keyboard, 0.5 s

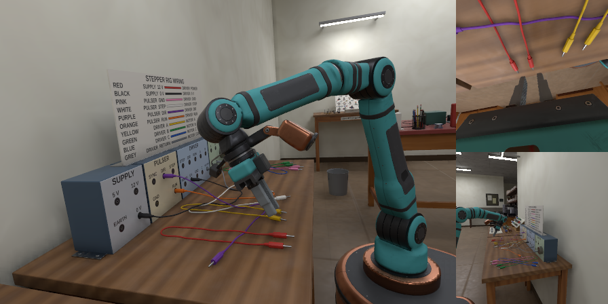R 75 238 571, 44 88 -16, 33 0 94, 22. Camera 310, -2 18 98, 100 9 0

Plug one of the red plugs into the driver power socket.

> d6 f49 k6 e1 l17
